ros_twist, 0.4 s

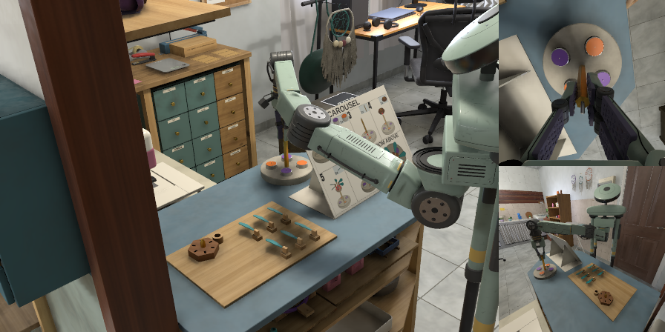R 707 -397 147, 0 0 -100, 66 -75 0, 13. Base. Camera 271 1162 883, 31 -83 -46, -95 -31 -7

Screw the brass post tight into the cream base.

twist: {linear: {x: -0.001, y: -0.001, z: 0.000}, angular: {x: 0.01, y: 0.00, z: -1.92}}
gripper: {position: 0.000}
cmd_vel: {linear: {x: 0.000, y: 0.000}, angular: {z: 0.000}}
